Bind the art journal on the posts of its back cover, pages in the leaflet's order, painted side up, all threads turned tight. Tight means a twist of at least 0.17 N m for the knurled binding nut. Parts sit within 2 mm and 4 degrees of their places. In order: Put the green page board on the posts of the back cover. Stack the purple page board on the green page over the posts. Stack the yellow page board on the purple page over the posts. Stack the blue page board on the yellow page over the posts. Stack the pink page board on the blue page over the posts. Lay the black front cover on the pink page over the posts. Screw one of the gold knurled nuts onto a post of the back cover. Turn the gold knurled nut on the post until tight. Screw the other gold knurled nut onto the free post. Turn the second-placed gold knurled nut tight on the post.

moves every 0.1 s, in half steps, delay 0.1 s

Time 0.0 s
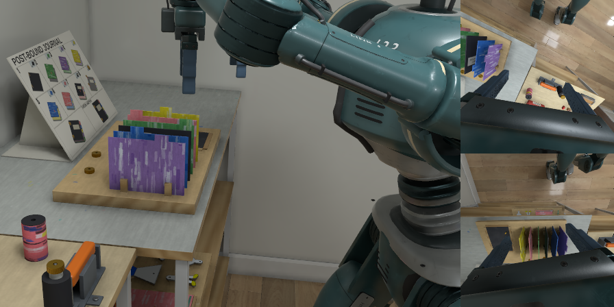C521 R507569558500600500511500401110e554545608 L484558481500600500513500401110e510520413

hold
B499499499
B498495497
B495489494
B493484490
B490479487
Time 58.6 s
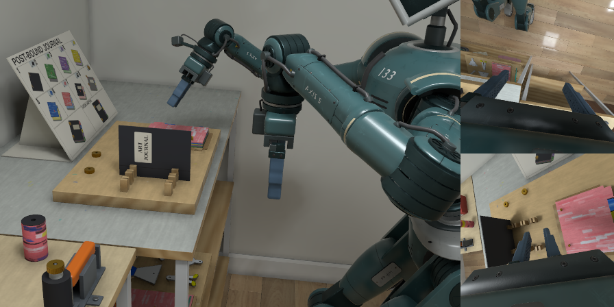C521 R466602591448584482509527596026e550594636 L525595464500600500490500401110e564563405

R489478399518500497500e442470417
R489478399519498499500e446468411
R488478397521498498500
R488480402518500497500
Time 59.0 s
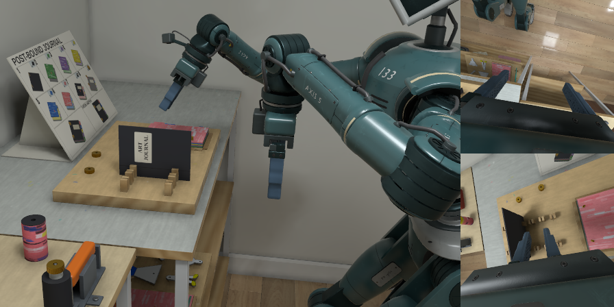C521 R464597570450586493509513599026e538588620 L525595464500600500490500401110e564563405

R489500416516500498500
R490524440513500499500
R490546468
R494556490
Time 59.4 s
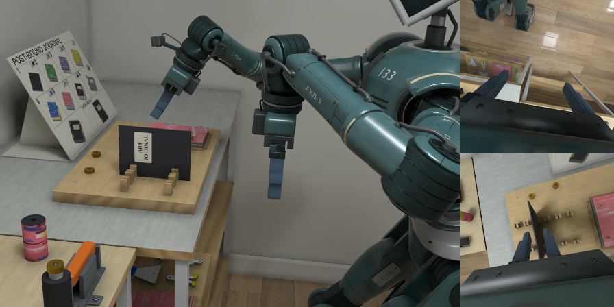C521 R461598551451587505510500600026e531582602 L525595464500600500490500401110e564563405

R496556500
R494548502
R496534501
R498522501
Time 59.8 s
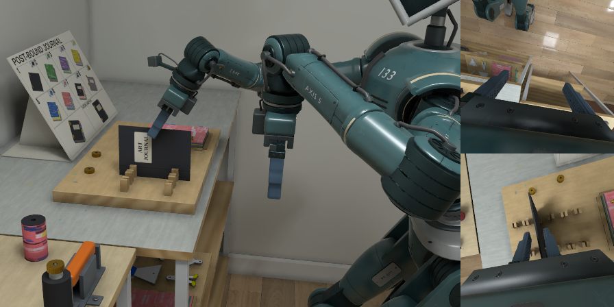C521 R460608551451587505509500600026e532587603 L525595464500600500490500401110e564563405

R500510500
R500504500
hold
hold
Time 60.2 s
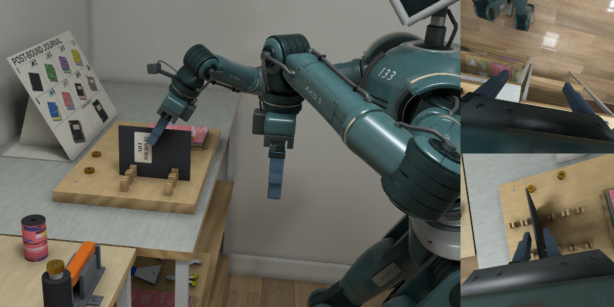C521 R460611551451587505509500600026e533588603 L525595464500600500490500401110e564563405

R500500500500500500474
hold
hold
hold
hold
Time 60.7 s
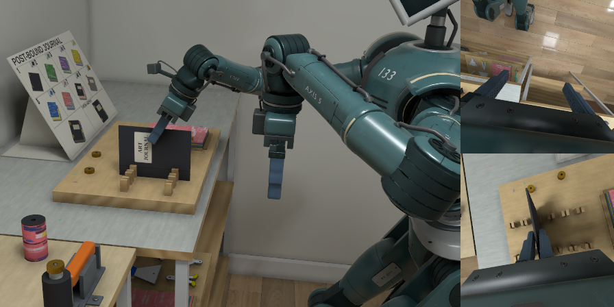C521 R460611551451587505509500600006e533588603 L525595464500600500490500401110e564563405

hold
hold
hold
R499478498
R498454501
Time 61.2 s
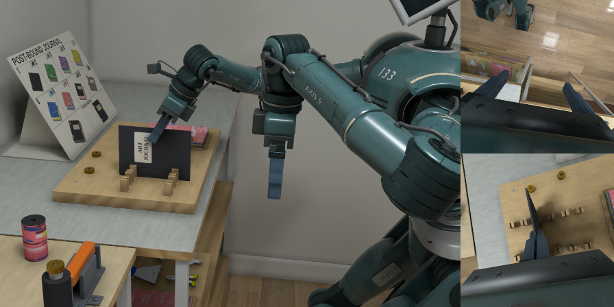C521 R460610551451587505510500600002e533588603 L525595464500600500490500401110e564563405

R501428513494500500500
R503424529487500501500
R505444556477500502500e512502553
R507478574469500503500
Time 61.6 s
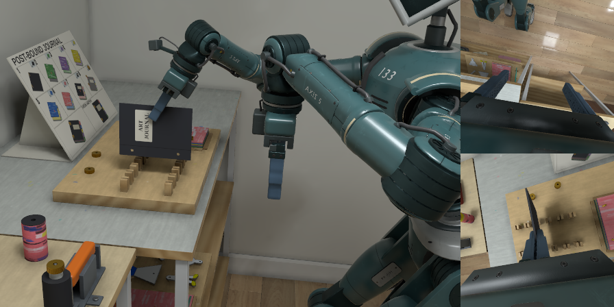C521 R460597555450587500509506599002e532583605 L525595464500600500490500401110e564563405

R507500585463500504500
R507506585461500504500
R507508585463500504500
R507508583463500504500
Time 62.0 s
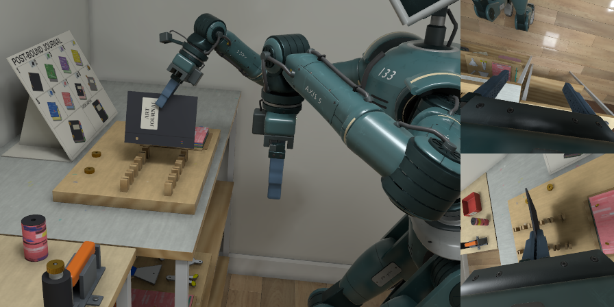C521 R462597574448581474509535593002e542593626 L525595464500600500490500401110e564563405

R508510583462500502500
R508512581462500502500
R507514579463500504500
R507516579464500506500
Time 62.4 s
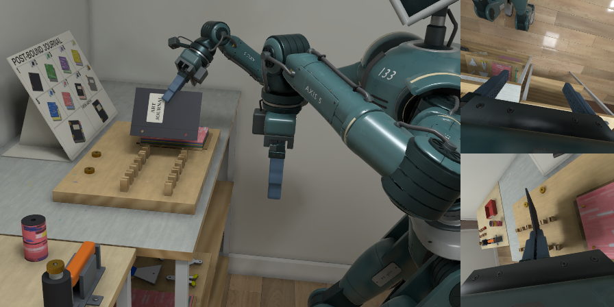C521 R464599589447572455508557582002e551599635 L525595464500600500490500401110e564563405

R507518579463502504500e549536526
R507518579463502504500e543534516
R506520575463500504500
R506520575463500504500
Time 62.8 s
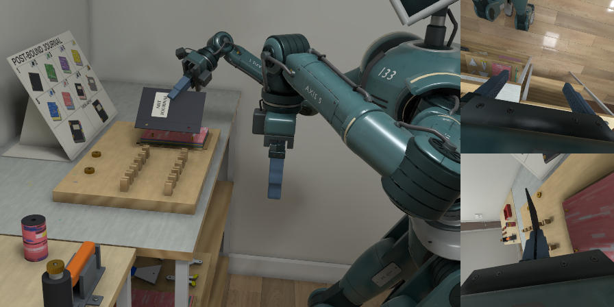C521 R465603606444555438506577563002e562607641 L525595464500600500490500401110e564563405

R507522572463500504500
R507524568463500504500
R505534558465500503500
R503544546468500502500
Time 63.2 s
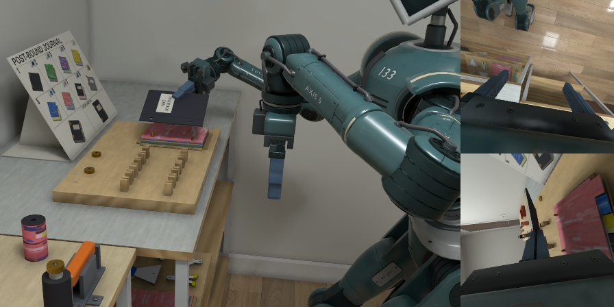C521 R467609622443532424504593537002e567612642 L525595464500600500490500401110e564563405

R502548527475500501500
R501546513481500501500
R500536504490500502500
R500522500494500500500
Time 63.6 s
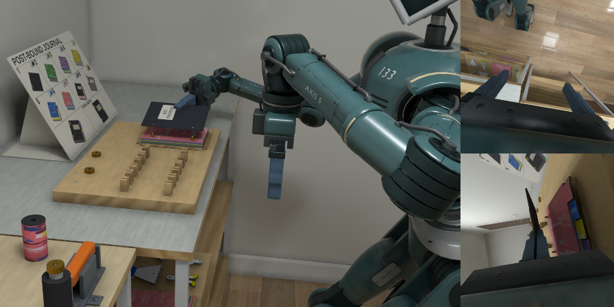C521 R467617626443521421503597524002e567614640 L525595464500600500490500401110e564563405

R500512500
R500506500
hold
hold
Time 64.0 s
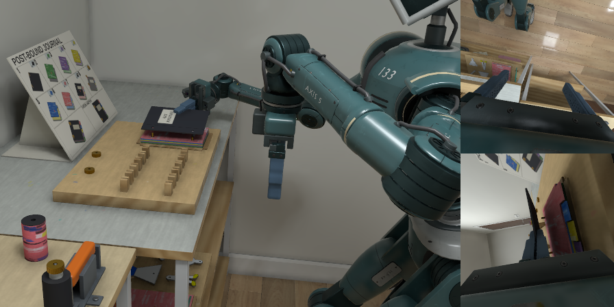C521 R467620626443520420503598522002e567615639 L525595464500600500490500401110e564563405

hold
R499504498
R499510496
R499514498
R500514500
R502514499
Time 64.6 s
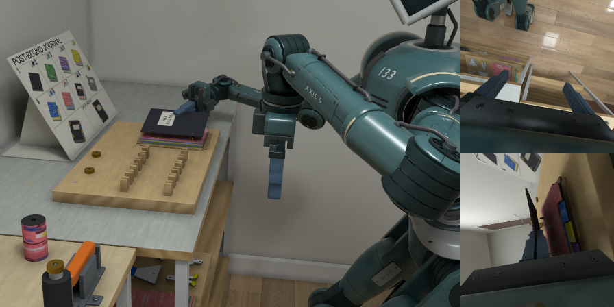C521 R467621625443520420503597522002e567615638 L525595464500600500490500401110e564563405

R501514497
R500512500
hold
R500502500
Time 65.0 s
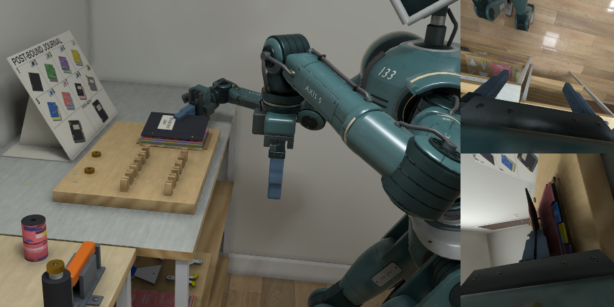C521 R467624625443520420503598522002e567616638 L525595464500600500490500401110e564563405

hold
hold
R500500500502498499500
R500500500503498501512
R500500500503500501500
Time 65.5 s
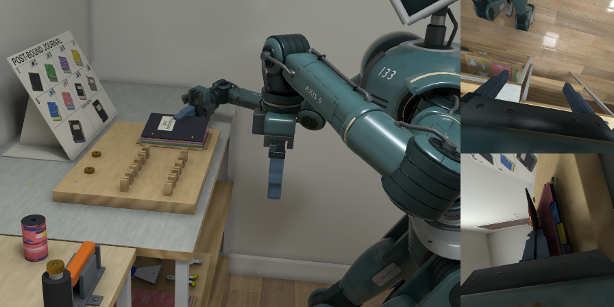C521 R467624625444520420503597523002e567616638 L525595464500600500490500401110e564563405

R500500500
hold
hold
R500500506506500498500
R502502512512500498500
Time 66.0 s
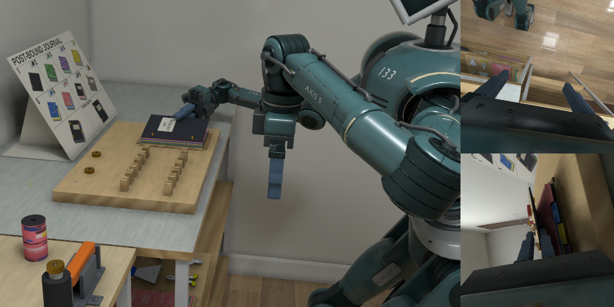C521 R467624625443521420502597524014e567616638 L525595464500600500490500401110e564563405

R503502520521500498503
R503502525527500498500
R504500533532500498500
R506500538531500497503
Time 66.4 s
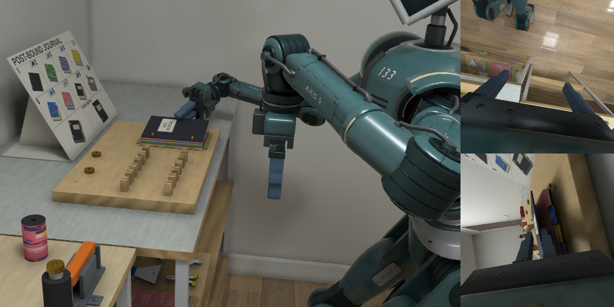C521 R467625629444532424504593536017e568613641 L525595464500600500490500401110e564563405

R508496544529500497500
R508490544527500498500e500478517
R508482527529500497500
R507472506529500497504
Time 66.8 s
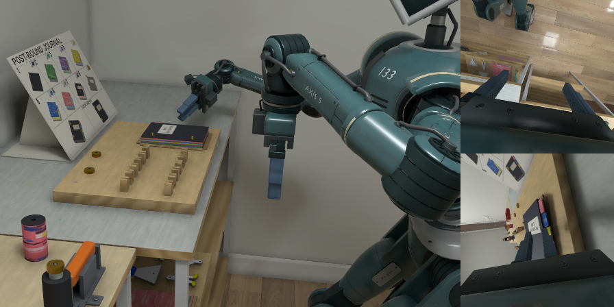C521 R469624639444550434506582557020e569607646 L525595464500600500490500401110e564563405

R508468493531500497500
R508468488532496498500
R506472487541484506500
R504478488553468514505
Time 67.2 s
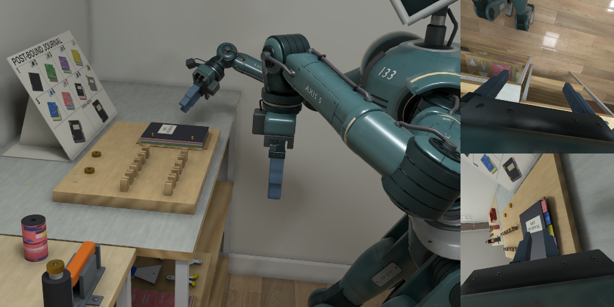C521 R471618638446563445506569572024e570605649 L525595464500600500490500401110e564563405

R503484490562448521500
R503488492568432525500
R502492493569422523500
R502496495565418518505
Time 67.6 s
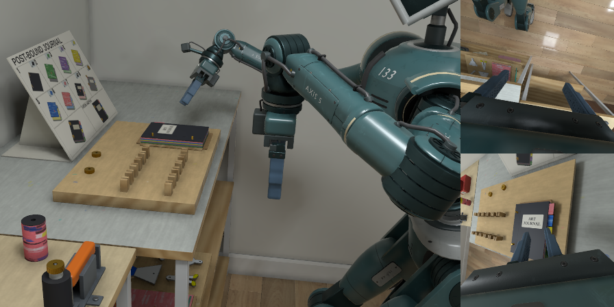C521 R471614636453577458470531590029e567599650 L525595464500600500490500401110e564563405

R500498496561416513500
R500502496557414510503
R500502496552410508500
R500504496548406503503
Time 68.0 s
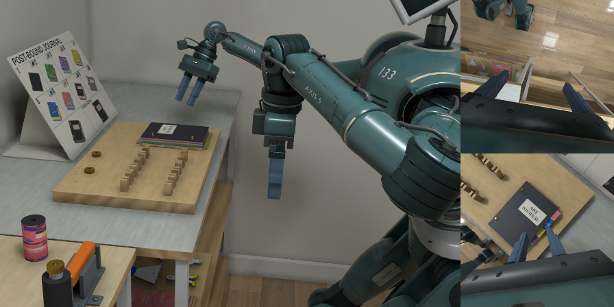C521 R472613635466589471421489561037e561592648 L525595464500600500490500401110e564563405

R501504497545406500500e463474476
R501504497542404497503
R499502498536402493500
R499502498532402490500
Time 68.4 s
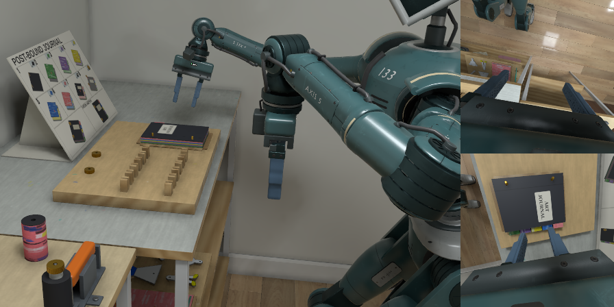C521 R472614634482597484402480492043e553586644 L525595464500600500490500401110e564563405

R500502496527402487500
R501502497523402487500
R500500500513418490500
R500500500507438495503
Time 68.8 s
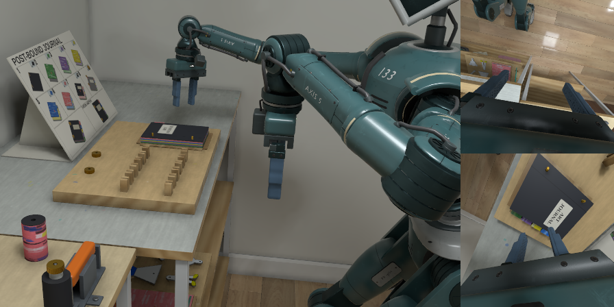C521 R472614634499600498437498423043e545578637 L525595464500600500490500401110e564563405

R500500500501466497500
R500502500500488500500
R500500500500498500500
R500500500
